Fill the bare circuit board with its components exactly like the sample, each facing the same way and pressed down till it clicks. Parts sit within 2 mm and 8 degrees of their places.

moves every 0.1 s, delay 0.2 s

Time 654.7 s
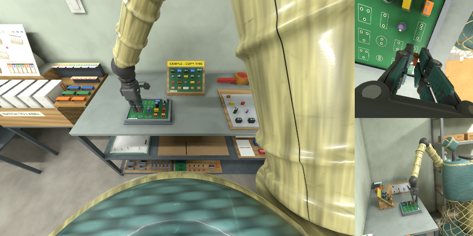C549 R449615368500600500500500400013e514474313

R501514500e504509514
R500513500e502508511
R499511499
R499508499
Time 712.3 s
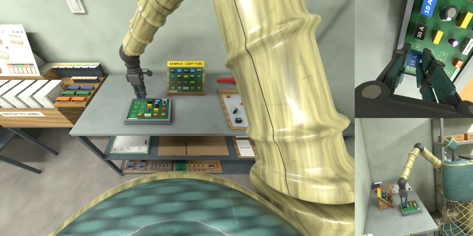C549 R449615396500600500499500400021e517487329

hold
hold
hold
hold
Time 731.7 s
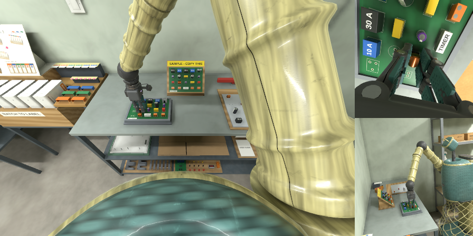C549 R449624377500600500499500400019e513482321

R499502500500501500507
hold
R500499499500500500500
hold
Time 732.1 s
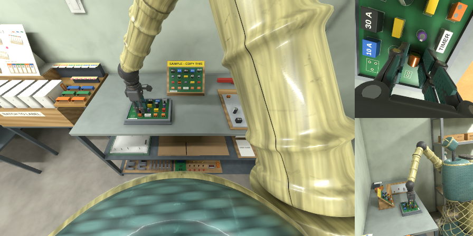C549 R449624377500600500498500400026e513483322

R501497500
R500493500e506498500
R500488500
R501484501
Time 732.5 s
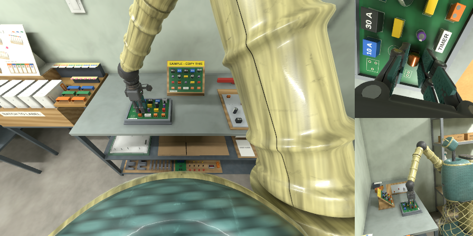C549 R449624377500600500499500400026e513482322

R504482500
R508481500500500500504
R517483500
R525487500
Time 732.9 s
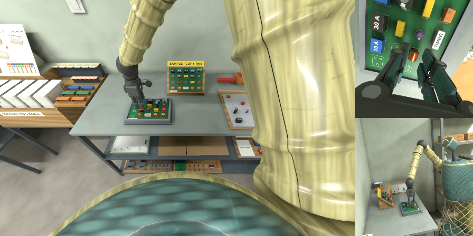C549 R451615377500600500499500400026e518478319

R535491500e528489498
R543495500e533490499
R550498500e534489498
R554499499e535490497
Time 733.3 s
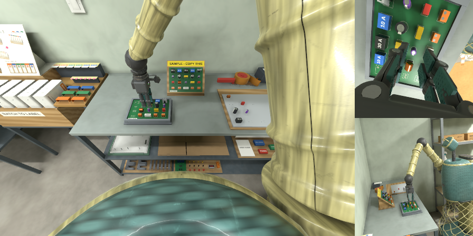C549 R466611377499600501499501400030e529473317

R554499499e537491496
R555499500e537492495
R555499500e536492494
R555499499e536494494
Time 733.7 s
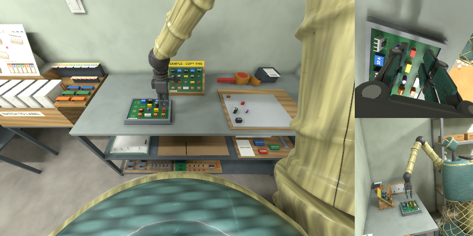C549 R490611377499600500499500400030e546468315

R555499499e537495493
R555499500e537496492
R555499500e536497491
R555499500e536497490
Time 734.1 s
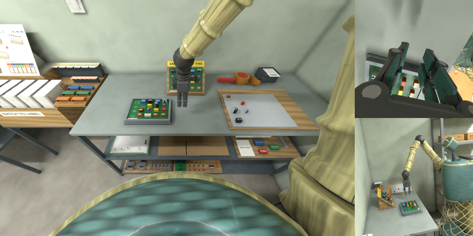C549 R514612376499600500499500400030e564466312

R555498500e536498490
R555499500e536500489
R555499500e535501488
R555498499e535502487
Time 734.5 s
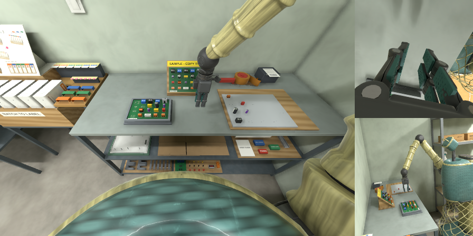C549 R538612376499600500499500400030e581466308

R555498499e534502486
R555499500e534504486
R555499501e534505486
R555498501e532506485
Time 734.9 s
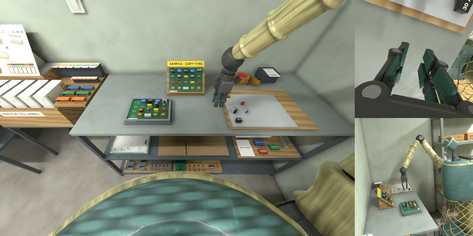C549 R563612376499600500499500400030e598467301

R554498500e531506484
R553498499e529507484
R549498500e526507486
R544500501e523508489
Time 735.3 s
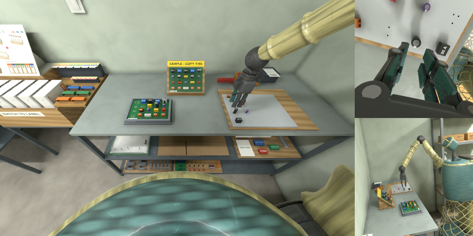C549 R586612375499600500499500400030e614470294

R537502501e517507492
R529505500e512507496
R521507500e508506500
R514508501e505505503
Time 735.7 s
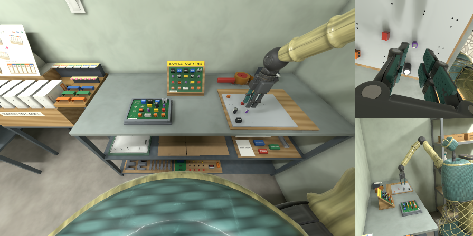C549 R603613375499600500499500400030e623474289

R507508501e502504506
R503508500500500499500e500503506
R501506500
R500503499
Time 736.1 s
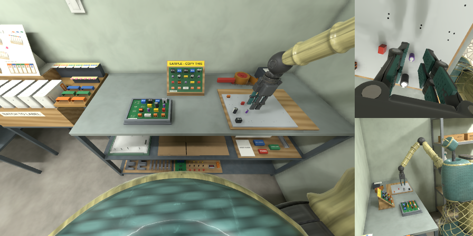C549 R607618375499600500499500400030e625476291

R499501499
R498500500
hold
hold
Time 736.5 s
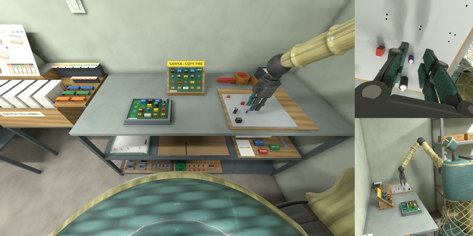C549 R607619375500600500499500400030e625476292

R499505500500500500494
R498512501500499500500
R498515501
R499514500e500506510
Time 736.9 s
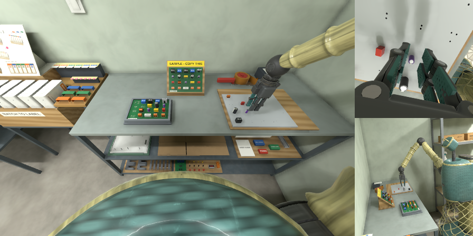C549 R607621376500600500500500400024e624477294

R500510499e502505507
R500506499e501503504
R499502500e500501502
Re499501501
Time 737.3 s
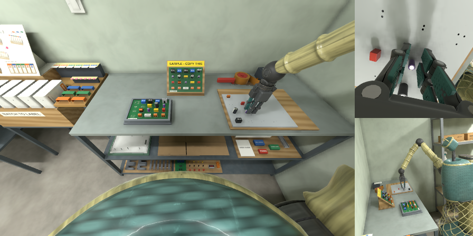C549 R607627376500600500500500400024e624479298

hold
R500499500500500500476
hold
hold
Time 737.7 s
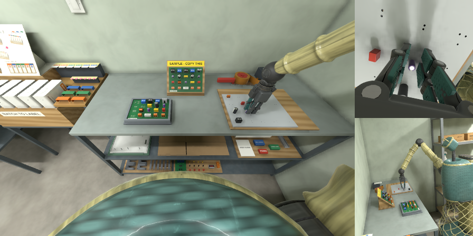C549 R607627376500600500500500400024e624479298

hold
hold
hold
R500495499
R500490499
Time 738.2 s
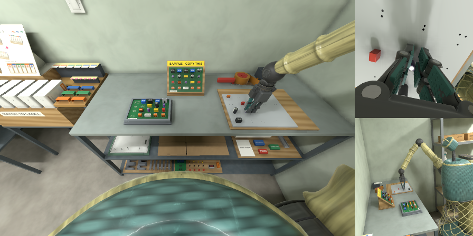C549 R607627376500600500500500400012e624479298

R498484500
R496480501e499493489
R490477501e497492489
R482476501e492490491
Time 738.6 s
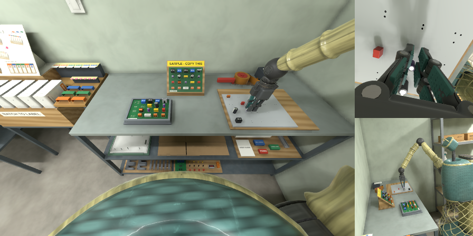C549 R606620376500600500500500400012e624477294

R473479501e486488497
R465482502e481489502
R456489503e475490509
R449495504e471492514
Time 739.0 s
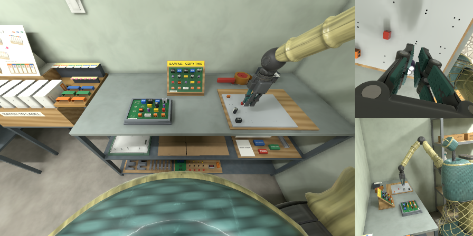C549 R595611376500600500500500400012e618472292

R446498504e469493517
R445500503e468494518
R444500503e467496518
R444500504e467497517
